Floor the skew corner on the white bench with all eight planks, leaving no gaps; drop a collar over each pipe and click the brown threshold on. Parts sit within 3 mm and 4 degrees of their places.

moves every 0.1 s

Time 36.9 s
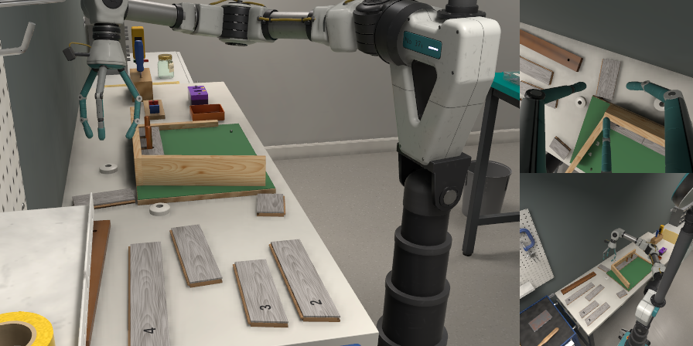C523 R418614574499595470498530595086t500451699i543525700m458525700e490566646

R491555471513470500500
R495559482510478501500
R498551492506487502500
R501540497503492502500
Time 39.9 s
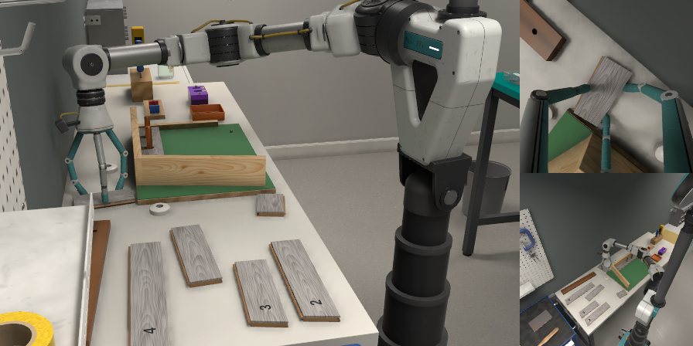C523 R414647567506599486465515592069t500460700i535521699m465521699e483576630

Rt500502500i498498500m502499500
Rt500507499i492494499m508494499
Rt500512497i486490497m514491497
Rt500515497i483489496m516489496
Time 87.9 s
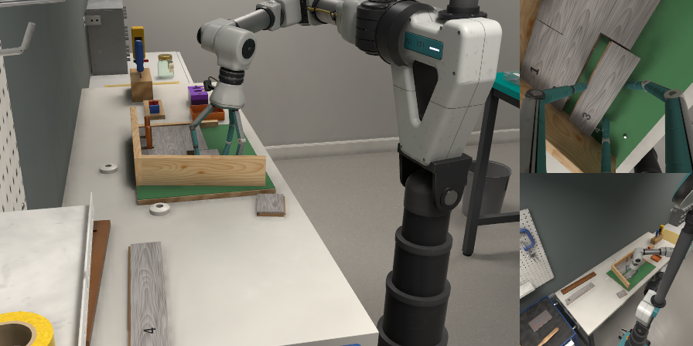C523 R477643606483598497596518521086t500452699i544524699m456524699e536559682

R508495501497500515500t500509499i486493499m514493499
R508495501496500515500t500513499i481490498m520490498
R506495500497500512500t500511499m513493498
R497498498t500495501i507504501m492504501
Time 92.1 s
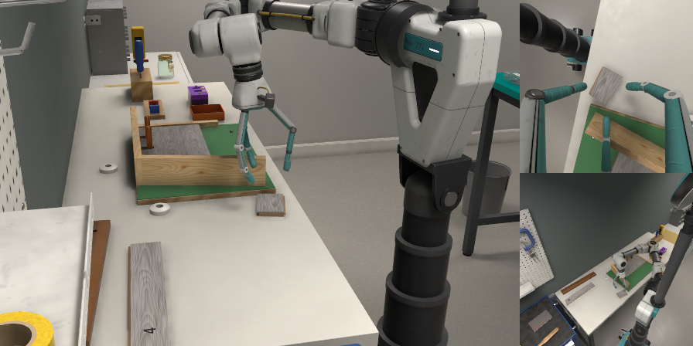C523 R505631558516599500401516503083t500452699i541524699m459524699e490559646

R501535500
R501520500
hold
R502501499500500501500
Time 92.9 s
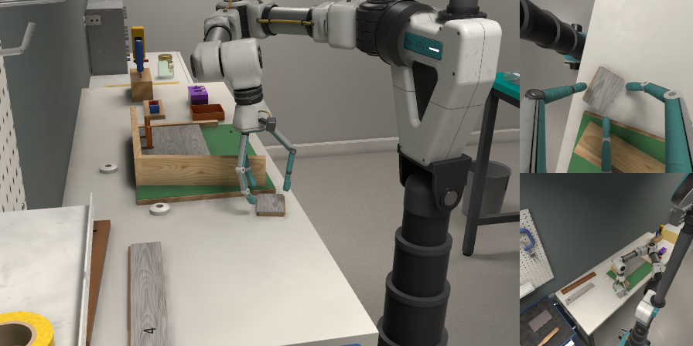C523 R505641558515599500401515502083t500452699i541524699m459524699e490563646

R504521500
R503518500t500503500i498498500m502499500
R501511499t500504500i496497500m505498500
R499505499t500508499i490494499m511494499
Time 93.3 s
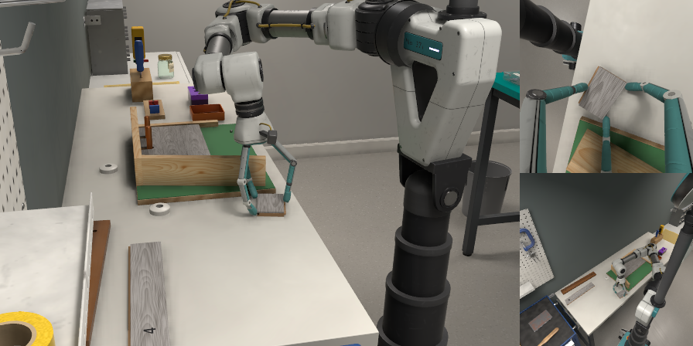C523 R506647558516599500401516502079t500455699i540523699m460523699e490565646

Rt500501500i498499500m502499500
Ri502501501
Rt500497501i504503501m496503501
Rt500506501i496498501m504498501
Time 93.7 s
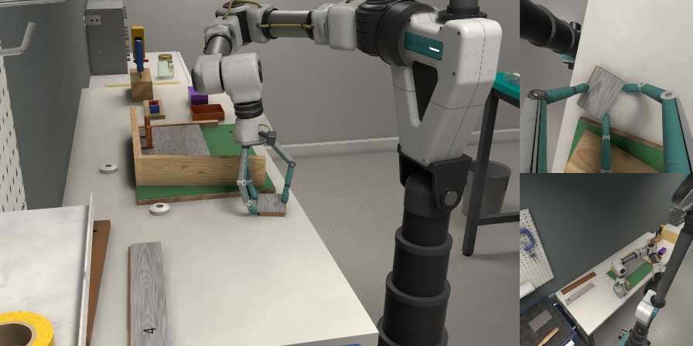C523 R505648558515599500401515501072t500456699i536521699m464521699e490565646

Rt500512501i492495501m509495501
Rt500506500i497498500m504498500
Rt500505499i494496499m506496499
Rt500511497i488492497m512492497
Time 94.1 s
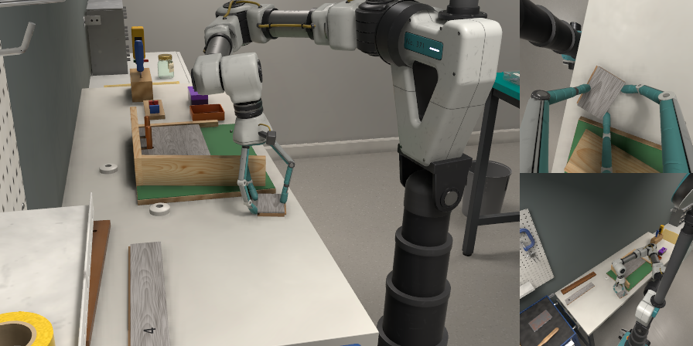C523 R505647558516599500401516501064t500459700i531519699m469519699e490565646

Rt500515497i483489496m516490496
R501499499
R501496499
R501492499i494491498
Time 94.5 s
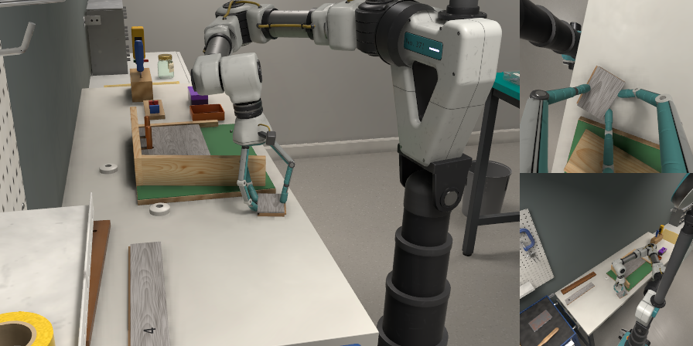C523 R505647558516599500401516502053t500459699i521518698m478518697e490565646

R502488499
R502484500
R502481500
R501482500
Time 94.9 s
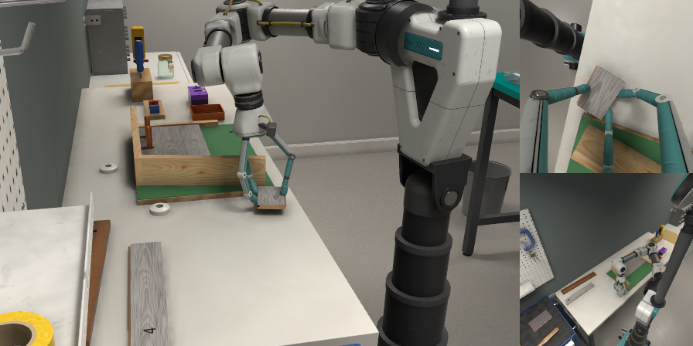C523 R505642558515599500401515502053t500459699i521518698m478518697e490564646

hold
hold
hold
hold
R501488500
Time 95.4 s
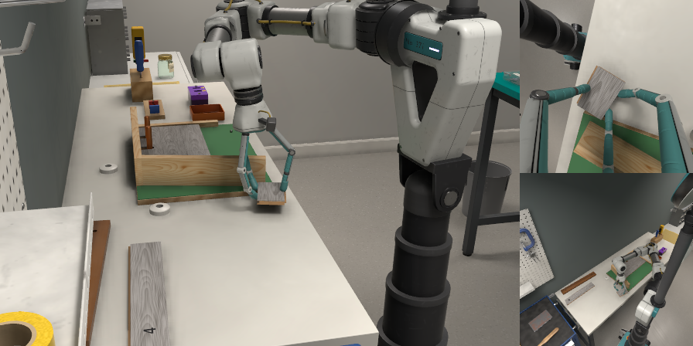C523 R505640558515599500401515502053t500459699i521518698m478518697e490563646

R501475501500501500500
R501457503500502500500
R500447506500505500500e509477514
R497444517500513500500e519478525
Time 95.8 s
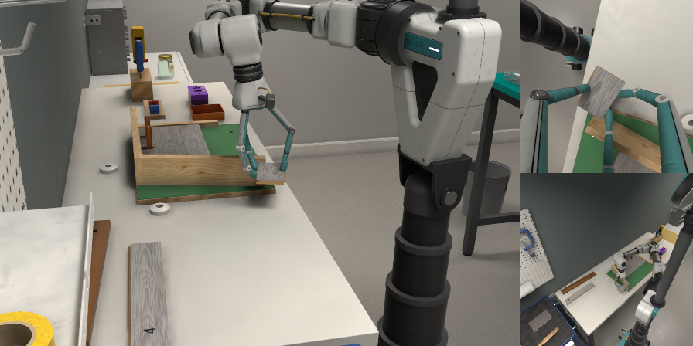C523 R504626560515599499401515505053t500459699i521518698m478518697e491559648

R494450529500522500500
R492466541500530500500
R490482548500534500500
R489493551500537499500
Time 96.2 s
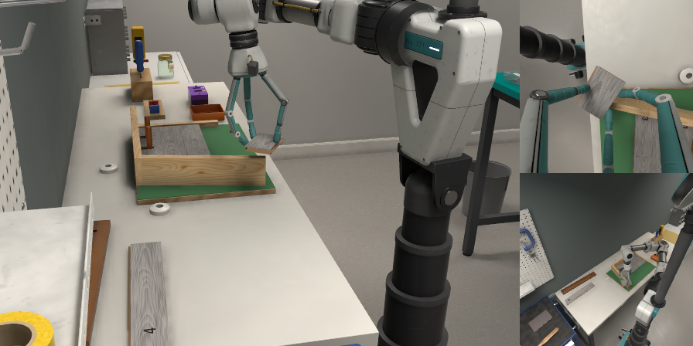C523 R502616571514599494407515534053t500459699i521518698m478518697e504554662

R488498551500538499500
R489499550501538500500
R489499550501538500500
R490499549501538500500
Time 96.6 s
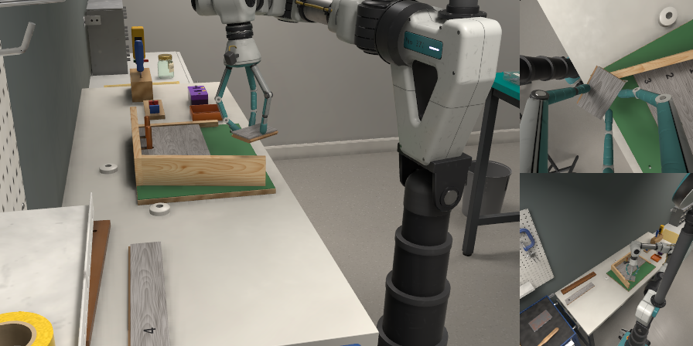C523 R496615591510599487436516575053t500459699i521518698m478518697e524556677

R489499548500538500500e560506526
R490499547500537500500e557507521
R490498546500537500500e553507516
R490498545500537500500e550506513
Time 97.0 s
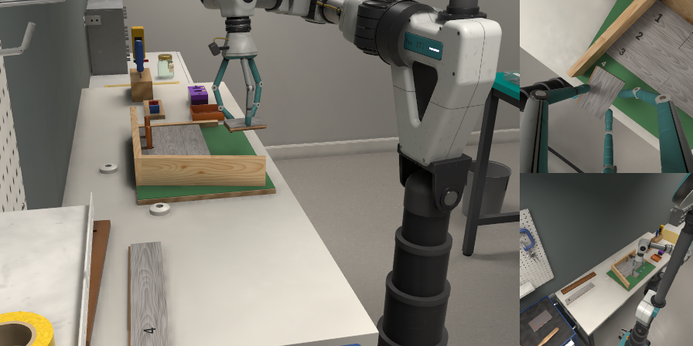C523 R492615607504599484475517595053t500459699i521518698m478518697e544558685

R491499543501537500500
R491499542501538500500
R492499540501538500500
R492500538500538500500e535503505
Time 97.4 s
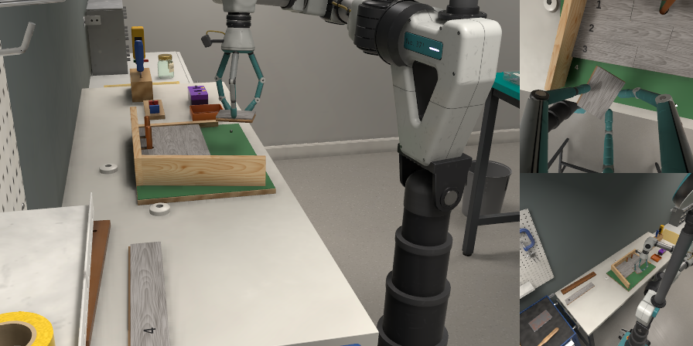C523 R488615622497599484520517597053t500459699i521518698m478518697e558559688

R493502538500537501500e532505504
R491506540500537501500
R490511543500537500500
R489518548500537500500
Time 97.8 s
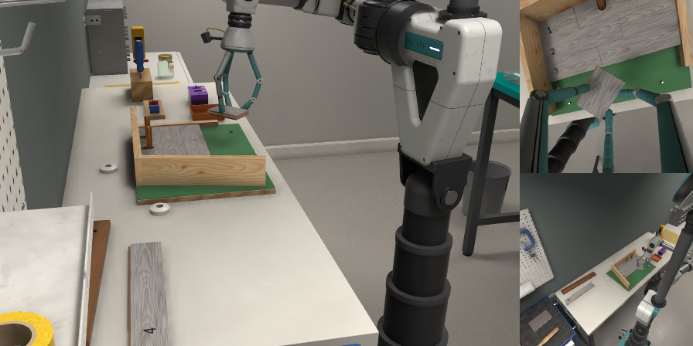C523 R484618637490599486560517578053t500459699i521518698m478518697e568560688

R488523551500537500500e523501500
R487528555501536501500e520504500
R486530555501535501500
R487531553501532501500
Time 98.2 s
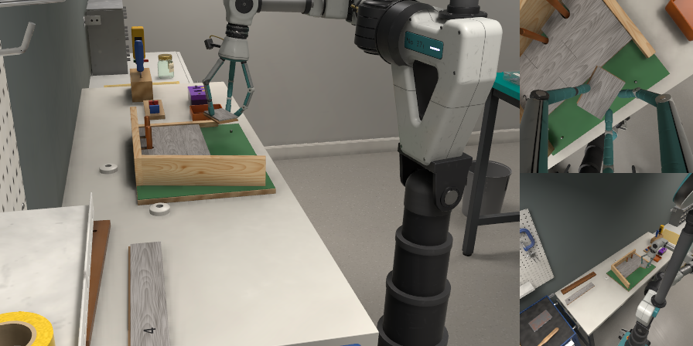C523 R479628656485599492587517546053t500459699i521518698m478518697e575560688

R488529548501528500500
R491523537500522500500e500502501
R493516526500515500500e498503501
R496508513500509501500e499504500
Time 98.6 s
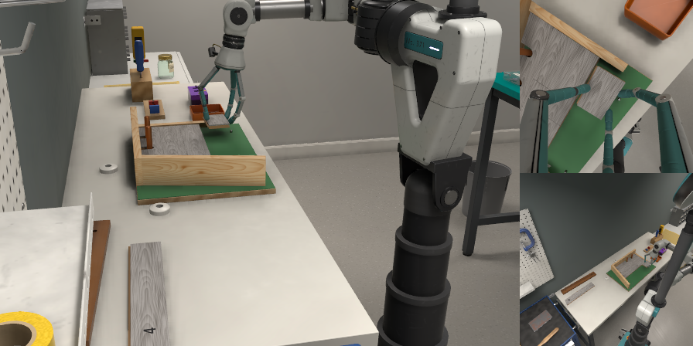C523 R476637669484599495596517523053t500459699i521518698m478518697e576561688

R499503505
hold
R501499499501500500500
hold
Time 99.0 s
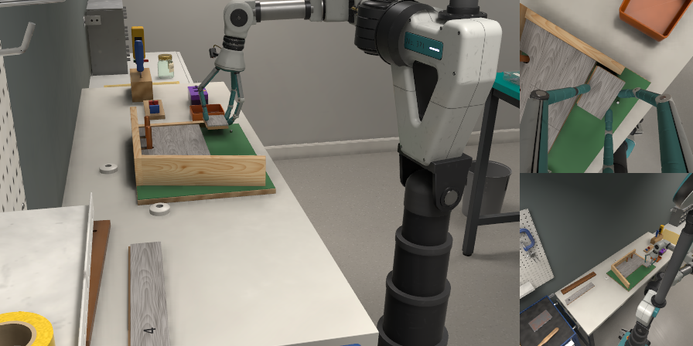C523 R476637670483598496596517521053t500459699i521518698m478518697e576561688

hold
R501503499
R501508499
R501513500501500500500
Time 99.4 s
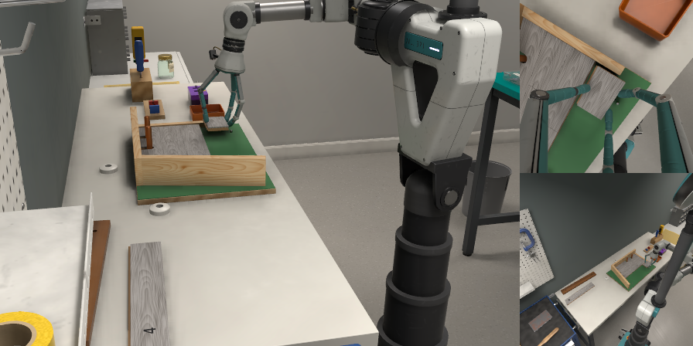C523 R476639670483599496596517521053t500459699i521518698m478518697e576561688

R501513500
R500512501
R500510501
Rt500510498i500494499m499494499
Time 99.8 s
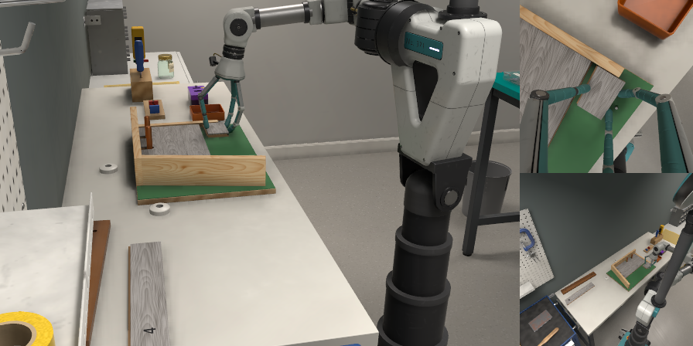C523 R476644671483599497596517521053t500459699i521518698m478518697e576561688

Rt500500499i511501501m489501501
Rt500494500i519505502m481505502
Rt500493501i519505502m481506502
Rt500494501i515506501m485506502
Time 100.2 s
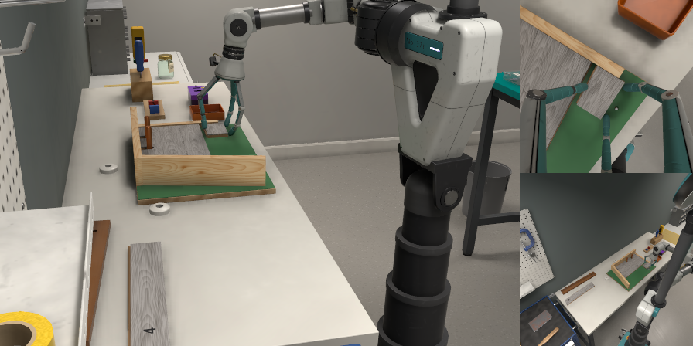C523 R476644671483599497596517521078t500453700i539522699m462522699e576561688

Rt500498500i510505500m490505501
R501501499m492504501
R502501499500500502500m493504501
R505498500498500509500m494504501
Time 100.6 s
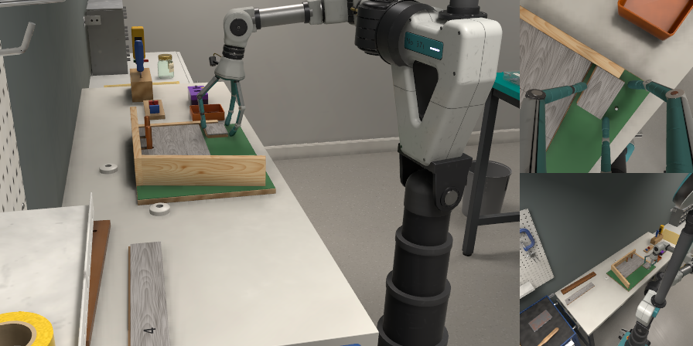C523 R475643671482598497596518521087t500452699i546526699m458523699e576561688

R508495501496500517500t500503500i499500501m500501501e547518493
R510495501495500523500i496498500m503500500e561526488
R509496500495500524500t500504500m505499500e562532484
R501497498495500521500t500503500i495498500m504498500
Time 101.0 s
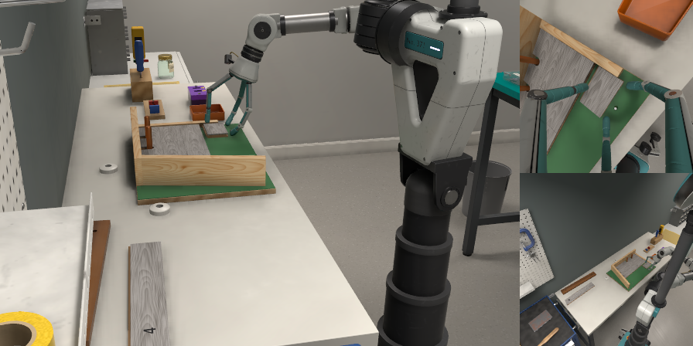C523 R477642672459591492589542519080t500456699i543524699m460523700e593567685

R493498497496500518500i495498500m504498500
R489499496497500513500i495498500
R489500497498500510500t500501500i498499500
R492499497t500507499i494496499m507496499
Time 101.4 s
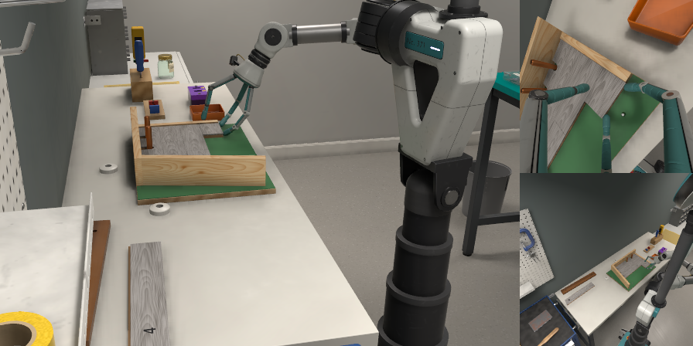C523 R473641671445583488581556518074t500458699i538522699m463522699e602574681

Rt500501500i498499500m500499500
hold
Ri500498501
hold
R500499499t500499500
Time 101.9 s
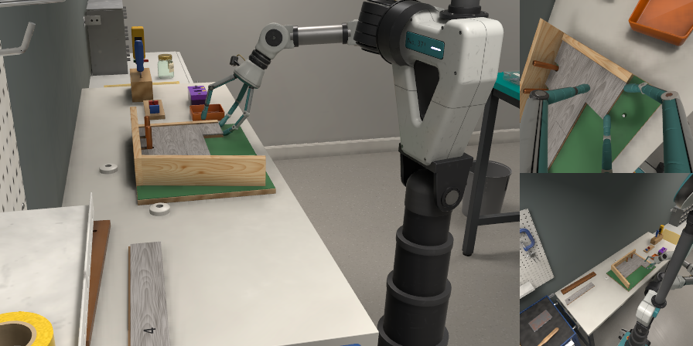C523 R472641671444582488580557518073t500458699i537523700m464523699e602575681

R507497500i500497500m499497500
R513493499m498497500
R509484487503501500500e509495498
R499475470508502500500t500499500i501501500m500501500e493487505
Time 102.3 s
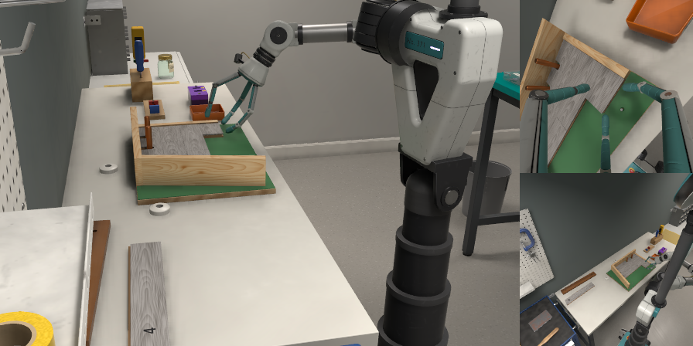C523 R475638669444582490580557518072t500458699i537520700m462520699e605574680

R485471450512503500500m500502500e472480514
R477472436516504500500t500498500i501502500e449479520
R473474429517505500500t500499500e424484521
R471474428517506501500t500499500i501501500m499501500
